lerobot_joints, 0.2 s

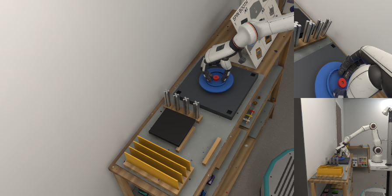R joints -2 6 116 13 28 -36, 623 73 88, -1 0 -100, 96 27 -1, 39, tips 22 35 177, 34 96 179, 9 95 178, -14 57 94, -31 56 85. Torso joints 455. Base. Camera 158 1031 1159, 47 -48 -74, -81 -57 -15
{"j1.pos": -2.2, "j2.pos": 5.5, "j3.pos": 116.2, "j4.pos": 12.7, "j5.pos": 27.6, "j6.pos": -36.0, "grip.pos": 29, "thumb_x.pos": 21.8, "thumb_y.pos": 34.8, "thumb_z.pos": 176.9, "index_x.pos": 34.2, "index_y.pos": 96.3, "index_z.pos": 178.7, "middle_x.pos": 8.9, "middle_y.pos": 94.7, "middle_z.pos": 178.4, "ring_x.pos": -14.2, "ring_y.pos": 57.0, "ring_z.pos": 93.6, "little_x.pos": -30.6, "little_y.pos": 55.7, "little_z.pos": 84.7, "t1.pos": 455.0, "forward.pos": 0.0, "left.pos": 0.0, "turn_left.pos": 0.0}

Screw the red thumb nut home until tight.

{"j1.pos": 0.4, "j2.pos": 7.3, "j3.pos": 114.3, "j4.pos": 23.2, "j5.pos": 32.9, "j6.pos": -56.5, "grip.pos": 28, "thumb_x.pos": 21.7, "thumb_y.pos": 35.4, "thumb_z.pos": 177.0, "index_x.pos": 33.3, "index_y.pos": 95.3, "index_z.pos": 177.7, "middle_x.pos": 9.4, "middle_y.pos": 94.6, "middle_z.pos": 178.4, "ring_x.pos": -14.3, "ring_y.pos": 57.0, "ring_z.pos": 94.0, "little_x.pos": -30.3, "little_y.pos": 55.7, "little_z.pos": 84.8, "t1.pos": 454.9, "forward.pos": 0.1, "left.pos": -0.1, "turn_left.pos": 0.0}
